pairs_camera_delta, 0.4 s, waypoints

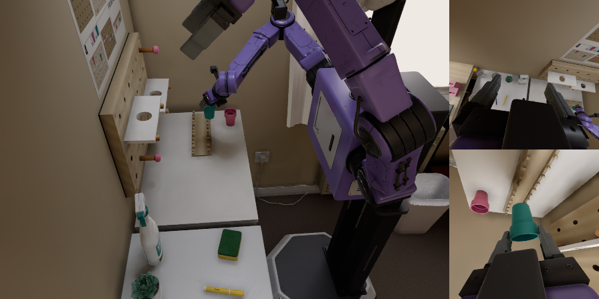R -63 -191 1368, -37 22 90, -81 40 -43, 57. L -57 -197 579, -69 56 45, -6 -67 74, 94. Base. Camera 1723, -2 -74 -67

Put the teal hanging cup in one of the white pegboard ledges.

R: position x=-125 y=-88 z=-61 rotation rx=+0.4 ry=-20.0 rz=-16.6 grip=-10 | L: position x=+0 y=+0 z=+0 | base forward=+0 left=+0 turn_left=+0.0
